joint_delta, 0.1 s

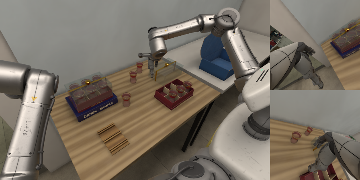R joints 121 53 -106 96 -92 84 -74, 624 -159 169, -1 0 -100, 72 -69 -1, 75, tips 11 5 134, 26 96 135, 6 96 135, -11 43 71. L joints 61 85 -26 106 82 -88 35, 623 461 275, 0 0 -100, -100 0 0, 104, tips 9 10 133, 25 -112 135, 6 -113 135, -11 -113 131. Torso joints 597. Base. Camera 99 445 700, 56 -50 -66, -66 -75 2

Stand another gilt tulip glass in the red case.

R478452495387498483451501t500500500i500500500m500500500r500500500 L500500500499501500500500 B500500500
